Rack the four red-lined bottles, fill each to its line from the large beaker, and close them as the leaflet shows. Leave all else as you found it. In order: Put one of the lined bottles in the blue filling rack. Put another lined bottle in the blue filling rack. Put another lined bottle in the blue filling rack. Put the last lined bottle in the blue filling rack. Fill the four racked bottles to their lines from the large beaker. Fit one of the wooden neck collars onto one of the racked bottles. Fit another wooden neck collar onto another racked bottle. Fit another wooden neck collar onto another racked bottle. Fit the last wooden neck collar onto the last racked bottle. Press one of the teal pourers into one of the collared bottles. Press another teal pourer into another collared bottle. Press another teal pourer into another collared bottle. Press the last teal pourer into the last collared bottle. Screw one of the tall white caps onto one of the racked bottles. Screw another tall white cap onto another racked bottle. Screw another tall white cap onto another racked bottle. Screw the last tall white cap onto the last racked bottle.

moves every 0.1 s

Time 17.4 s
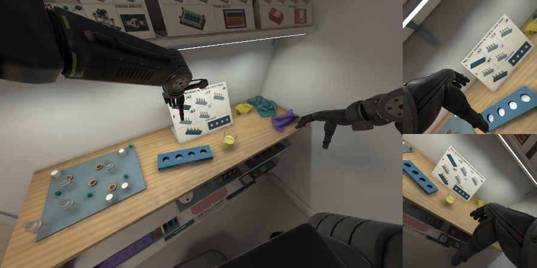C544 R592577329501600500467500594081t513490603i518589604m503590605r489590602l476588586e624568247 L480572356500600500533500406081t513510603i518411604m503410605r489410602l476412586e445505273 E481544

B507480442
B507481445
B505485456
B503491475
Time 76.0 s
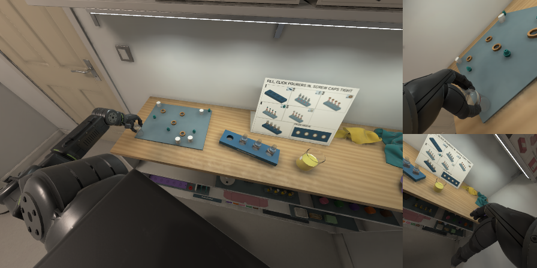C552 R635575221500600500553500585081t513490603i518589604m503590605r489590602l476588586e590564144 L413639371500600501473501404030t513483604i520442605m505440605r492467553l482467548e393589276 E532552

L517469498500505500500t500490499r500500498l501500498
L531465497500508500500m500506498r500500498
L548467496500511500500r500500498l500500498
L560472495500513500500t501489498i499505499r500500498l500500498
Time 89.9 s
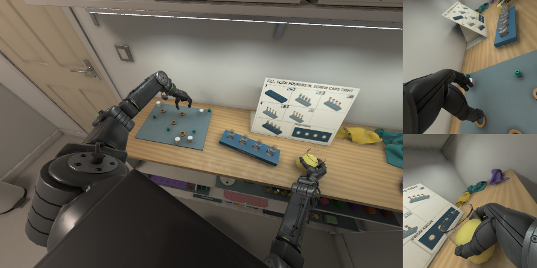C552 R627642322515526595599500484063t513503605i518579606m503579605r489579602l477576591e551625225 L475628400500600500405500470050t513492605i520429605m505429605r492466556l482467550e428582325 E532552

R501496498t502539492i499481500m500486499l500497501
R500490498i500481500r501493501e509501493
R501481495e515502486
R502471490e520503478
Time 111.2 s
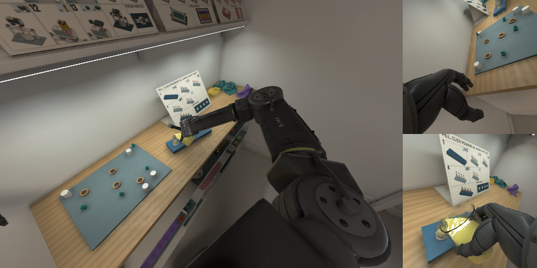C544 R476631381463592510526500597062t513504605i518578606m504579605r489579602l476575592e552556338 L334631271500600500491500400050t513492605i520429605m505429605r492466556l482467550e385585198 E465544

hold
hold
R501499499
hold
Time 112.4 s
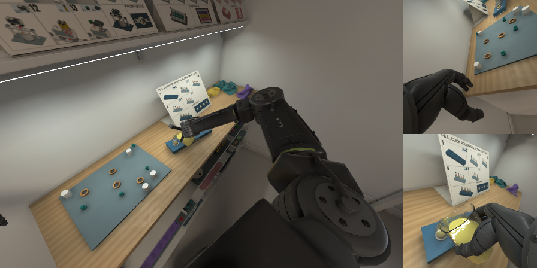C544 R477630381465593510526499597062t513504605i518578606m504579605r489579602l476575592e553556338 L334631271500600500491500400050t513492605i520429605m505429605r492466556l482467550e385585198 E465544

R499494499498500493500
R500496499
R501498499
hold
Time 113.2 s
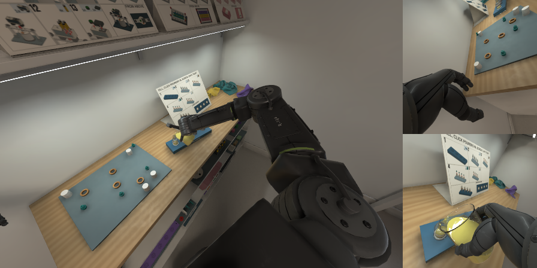C544 R476630381469595509526500597062t513504605i518578606m504579605r489579602l476575592e551555338 L334631271500600500491500400050t513492605i520429605m505429605r492466556l482467550e385585198 E465544

hold
hold
hold
R501498499500500499500
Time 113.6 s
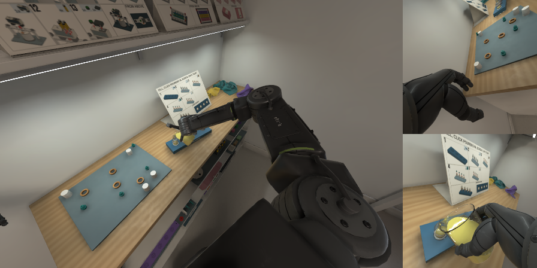C544 R476630381469595509526499597062t513504605i518578606m504579605r489579602l476575592e551555338 L334631271500600500491500400050t513492605i520429605m505429605r492466556l482467550e385585198 E465544

R500497500500500497500
R500496500499500496500
R500496500499500496500e490494501 Le500500502
R500497499499500497500
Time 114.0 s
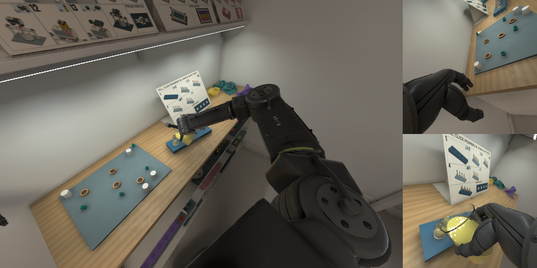C544 R476629381473596508526499597062t513504605i518578606m504579605r489579602l476575592e549554338 L334631271500600500491500400050t513492605i520429605m505429605r492466556l482467550e385585198 E465544

R501497499
hold
hold
hold
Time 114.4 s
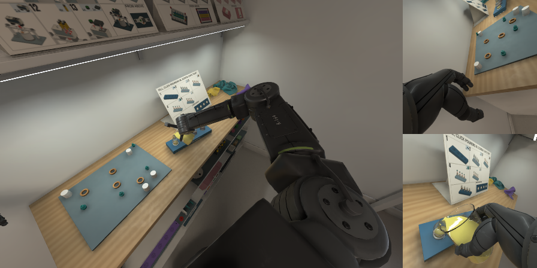C544 R476629381474596508526499597062t513504605i518578606m504579605r489579602l476575592e548553339 L334630271500600500491500400050t513492605i520429605m505429605r492466556l482467550e385585198 E465544

hold
hold
hold
hold
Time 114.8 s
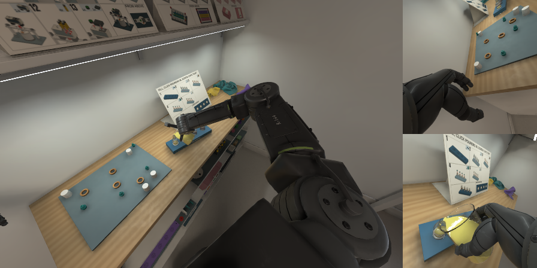C544 R476629381474596508526499597062t513504605i518578606m504579605r489579602l476575592e548553339 L334630271500600500491500400050t513492605i520429605m505429605r492466556l482467550e385585198 E465544

hold
hold
hold
hold
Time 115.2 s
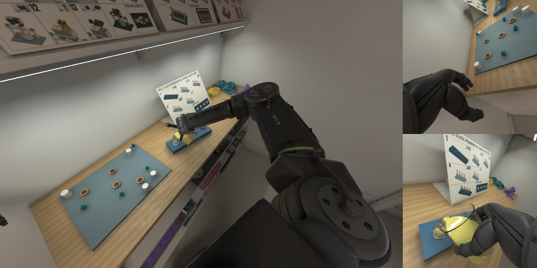C544 R476629381474596508526499597062t513504605i518578606m504579605r489579602l476575592e548553339 L334630271500600500491500400050t513492605i520429605m505429605r492466556l482467550e385585198 E465544

hold
hold
hold
hold
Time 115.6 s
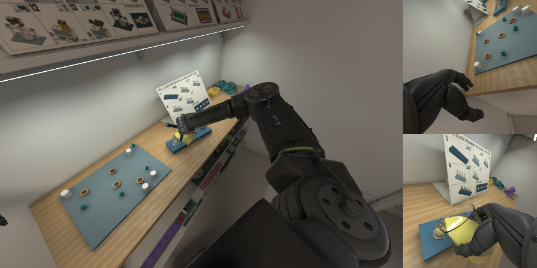C544 R476629381474596508526499597062t513504605i518578606m504579605r489579602l476575592e548553339 L334630271500600500491500400050t513492605i520429605m505429605r492466556l482467550e385585198 E465544

R502501499501500504500
R503503499502500508500
R504506499503500513500
R504507499504500514500
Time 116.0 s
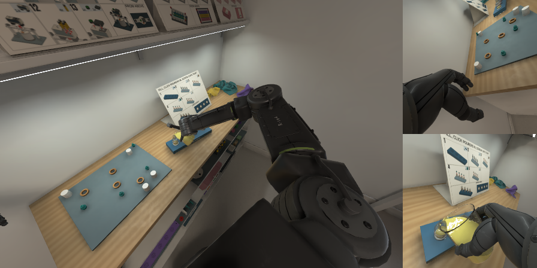C544 R477630381468594509526499597062t513504605i518578606m504579605r489579602l476575592e551554338 L334631271500600500491500400050t513492605i520429605m505429605r492466556l482467550e385585198 E465544

R504505498503500511500
hold
hold
hold
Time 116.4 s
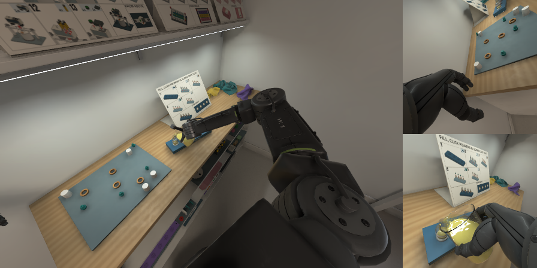C544 R477631381459591511526499597062t513504605i518578606m504579605r489579602l476575592e554557338 L334630271500600500491500400050t513492605i520429605m505429605r492466556l482467550e385585198 E465544

hold
hold
hold
hold
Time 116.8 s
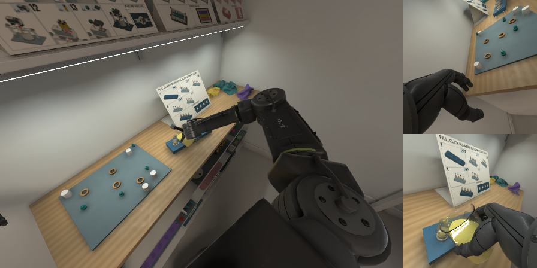C544 R477631381459591511526499597062t513504605i518578606m504579605r489579602l476575592e554557338 L334630271500600500491500400050t513492605i520429605m505429605r492466556l482467550e385585198 E465544

hold
R500497499500500498500
R499496500499500495500
R499495500498500493500
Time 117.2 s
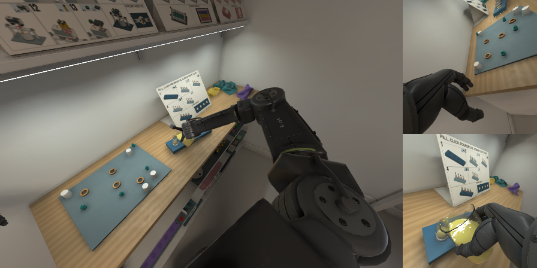C544 R477631381462592511526499597062t513504605i518578606m504579605r489579602l476575592e554557338 L334630271500600500491500400050t513492605i520429605m505429605r492466556l482467550e385585198 E465544

R499494500498500492500
R499494499498500492500
R499494499498500493500
R500495499498500494500
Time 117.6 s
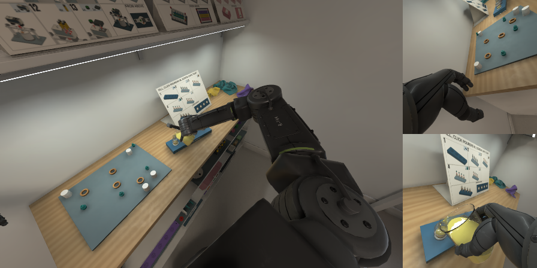C544 R476630381469595509526499597062t513504605i518578606m504579605r489579602l476575592e551555338 L334630271500600500491500400050t513492605i520429605m505429605r492466556l482467550e385585198 E465544

R500496499499500496500
hold
hold
hold
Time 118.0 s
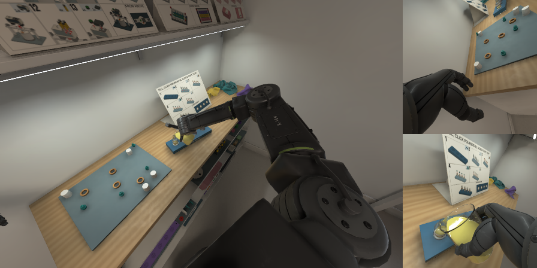C544 R476629381472596508526499597062t513504605i518578606m504579605r489579602l476575592e549554338 L334630271500600500491500400050t513492605i520429605m505429605r492466556l482467550e385585198 E465544

hold
hold
hold
hold
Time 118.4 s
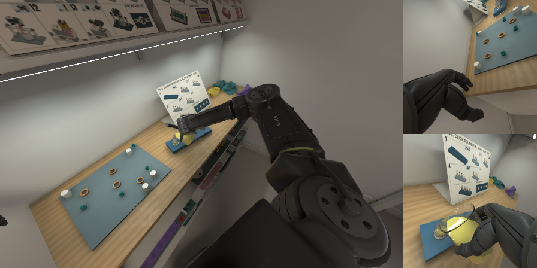C544 R476629381472596508526499597062t513504605i518578606m504579605r489579602l476575592e549554339 L334630271500600500491500400050t513492605i520429605m505429605r492466556l482467550e385585198 E465544

R501498500500500498500
R500497500499500497500
hold
hold
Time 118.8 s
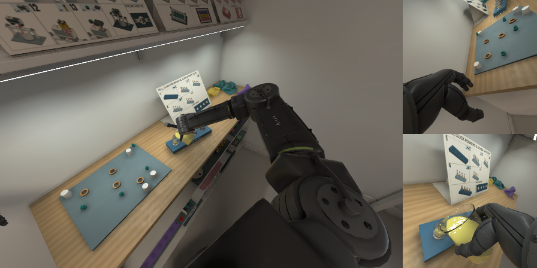C544 R476629382474596508526499597062t513504605i518578606m504579605r489579602l476575592e548554339 L334630271500600500491500400050t513492605i520429605m505429605r492466556l482467550e385585198 E465544

hold
hold
hold
hold
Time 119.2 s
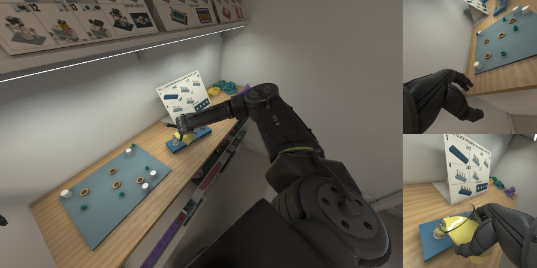C544 R476629381474596507526500597062t513504605i518578606m504579605r489579602l476575592e548554339 L334630271500600500491500400050t513492605i520429605m505429605r492466556l482467550e385585198 E465544

hold
hold
hold
R502499499501500501500
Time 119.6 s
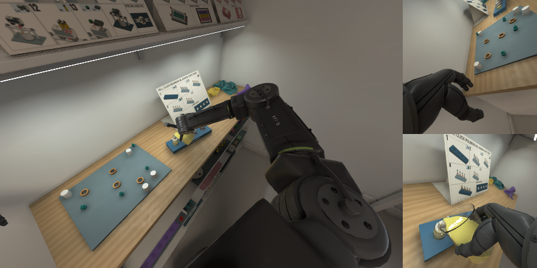C544 R476629381474596507526500597062t513504605i518578606m504579605r489579602l476575592e548554339 L334630271500600500491500400050t513492605i520429605m505429605r492466556l482467550e385585198 E465544

hold
hold
hold
hold
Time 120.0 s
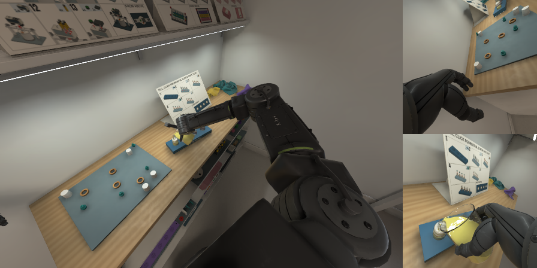C544 R476629381473596508526499597062t513504605i518578606m504579605r489579602l476575592e548554339 L334630271500600500491500400050t513492605i520429605m505429605r492466556l482467550e385585198 E465544

hold
hold
hold
hold
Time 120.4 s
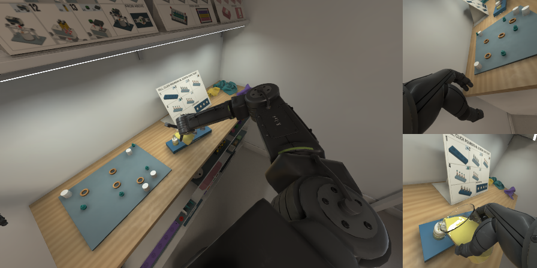C544 R476629381473596508526499597062t513504605i518578606m504579605r489579602l476575592e549554339 L334630271500600500491500400050t513492605i520429605m505429605r492466556l482467550e385585198 E465544

hold
hold
hold
hold
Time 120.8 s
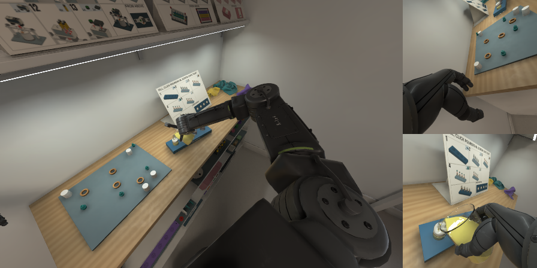C544 R476629381473596508526499597062t513504605i518578606m504579605r489579602l476575592e549554339 L334630271500600500491500400050t513492605i520429605m505429605r492466556l482467550e385585198 E465544

hold
hold
R501498499499500499500
hold
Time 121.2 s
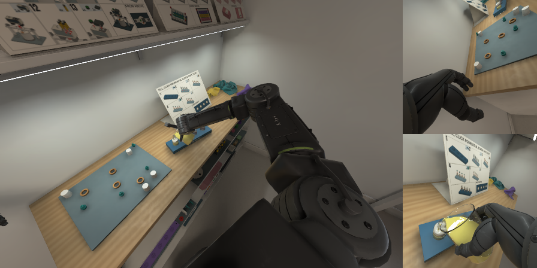C544 R476629381474596508526499597062t513504605i518578606m504579605r489579602l476575592e548554339 L334630271500600500491500400050t513492605i520429605m505429605r492466556l482467550e385585198 E465544

hold
hold
hold
hold
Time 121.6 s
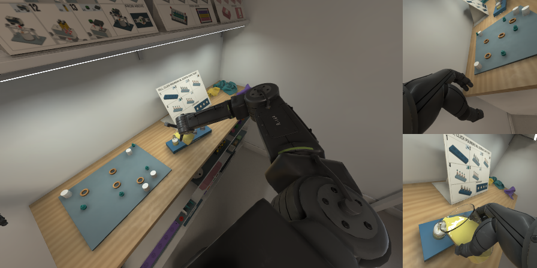C544 R476629381474596507526500597062t513504605i518578606m504579605r489579602l476575592e548554339 L334630271500600500491500400050t513492605i520429605m505429605r492466556l482467550e385585198 E465544

R501499499501500501500
R502501499502500504500
R503503498503500508500
R504505498503500512500e514508498
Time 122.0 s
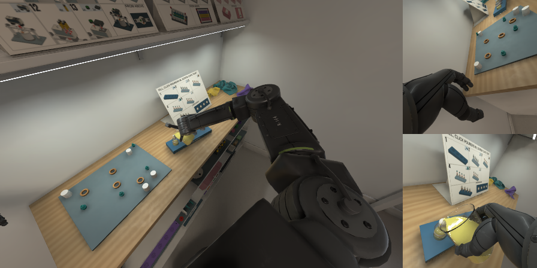C544 R476629381470595509526499597062t513504605i518578606m504579605r489579602l476575592e550554338 L334631271500600500491500400050t513492605i520429605m505429605r492466556l482467550e385585198 E465544

R504506498503500514500e515508498
R504505498502500511500
R503503499
R502500499501500503500
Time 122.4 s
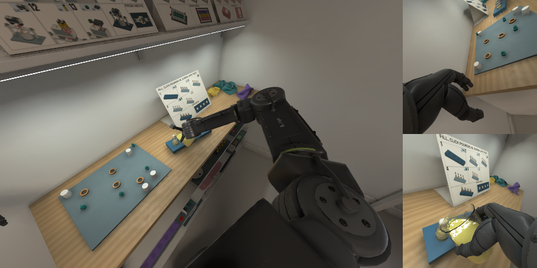C544 R477631381460591511526500597062t513504605i518578606m504579605r489579602l476575592e553556338 L334630271500600500491500400050t513492605i520429605m505429605r492466556l482467550e384585198 E465544

R501499499
hold
hold
hold
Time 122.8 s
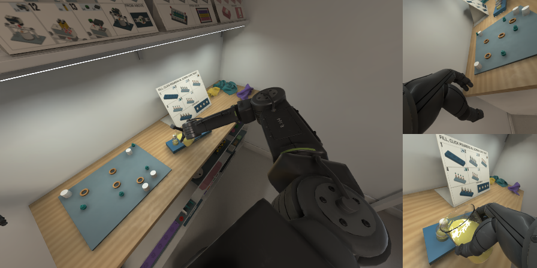C544 R477631381459591512526499597062t513504605i518578606m504579605r489579602l476575592e554556338 L334630271500600500491500400050t513492605i520429605m505429605r492466556l482467550e385585198 E465544

hold
hold
hold
hold
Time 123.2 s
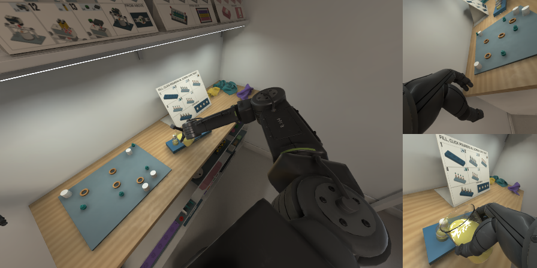C544 R477631381459591512526499597062t513504605i518578606m504579605r489579602l476575592e554556338 L334630271500600500491500400050t513492605i520429605m505429605r492466556l482467550e385585198 E465544

hold
hold
R500496500499500496500
R499494500498500492500
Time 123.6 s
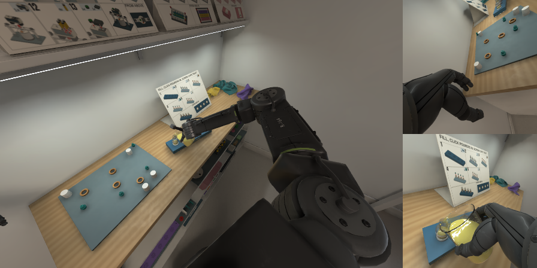C544 R477631381460591511526499597062t513504605i518578606m504579605r489579602l476575592e554556338 L334630271500600500491500400050t513492605i520429605m505429605r492466556l482467550e385585198 E465544

R499492500497500489500
R498491499497500488500
R499492500497500489500
R499493499498500491500
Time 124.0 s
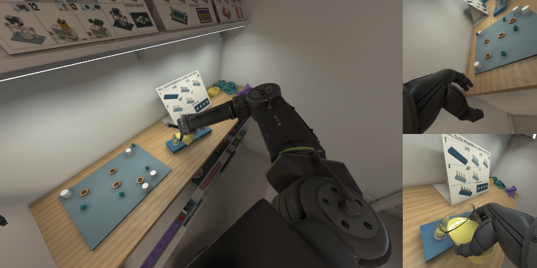C544 R476629381472596508526499597062t513504605i518578606m504579605r489579602l476575592e550554338 L334630271500600500491500400050t513492605i520429605m505429605r492466556l482467550e385585198 E465544

hold
R500497499499500496500
hold
R501497500500500498500
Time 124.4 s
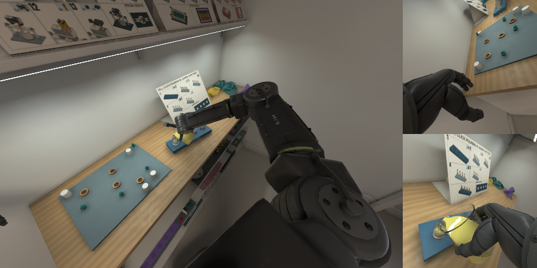C544 R476628381476597507526499597062t513504605i518578606m504579605r489579602l476575592e547553339 L334630271500600500491500400050t513492605i520429605m505429605r492466556l482467550e385585198 E465544

hold
R501498499500500499500
hold
hold
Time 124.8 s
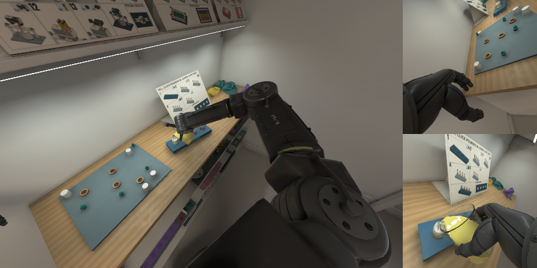C544 R476628381477597507526499597062t513504605i518578606m504579605r489579602l476575592e547552339 L334630271500600500491500400050t513492605i520429605m505429605r492466556l482467550e385585198 E465544

hold
hold
R501498500
R501498500500500499500
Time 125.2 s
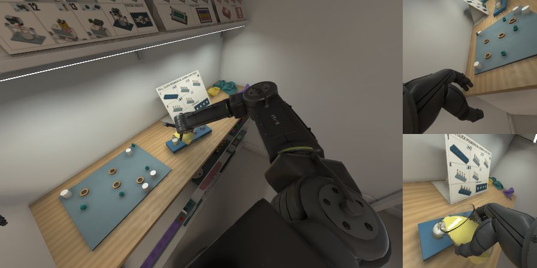C544 R476628381477597507526499597062t513504605i518578606m504579605r489579602l476575592e547552339 L334630271500600500491500400050t513492605i520429605m505429605r492466556l482467550e385585198 E465544

hold
R501498499
hold
hold
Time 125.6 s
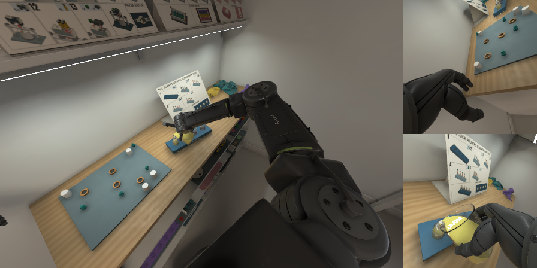C544 R476628381478597507526499597062t513504605i518578606m504579605r489579602l476575592e546552339 L334630271500600500491500400050t513492605i520429605m505429605r492466556l482467550e385585198 E465544

hold
hold
hold
hold
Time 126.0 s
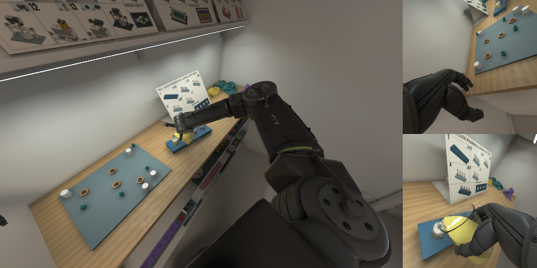C544 R476628381478597507526499597062t513504605i518578606m504579605r489579602l476575592e546552339 L334630271500600500491500400050t513492605i520429605m505429605r492466556l482467550e385585198 E465544

R501499499500500501500
hold
R503501499501500505500
R504503499502500509500
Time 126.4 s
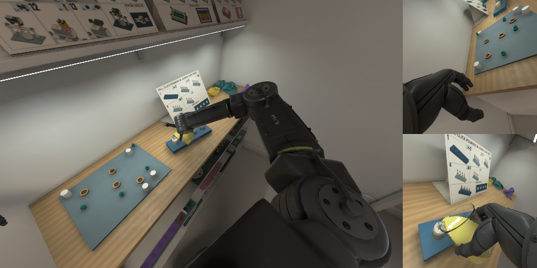C544 R476628381476597507526499597062t513504605i518578606m504579605r489579602l476575592e547553339 L334630271500600500491500400050t513492605i520429605m505429605r492466556l482467550e385585198 E465544

R505506498503500513500
R505507498504500515500e517508498
R504506498503500512500e513507498
hold
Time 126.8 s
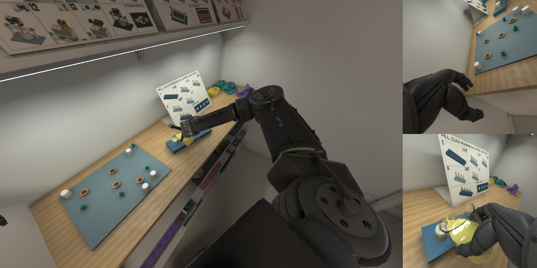C544 R476630381463592511526499597062t513504605i518578606m504579605r489579602l476575592e552555338 L334630271500600500491500400050t513492605i520429605m505429605r492466556l482467550e385585198 E465544

hold
hold
hold
hold
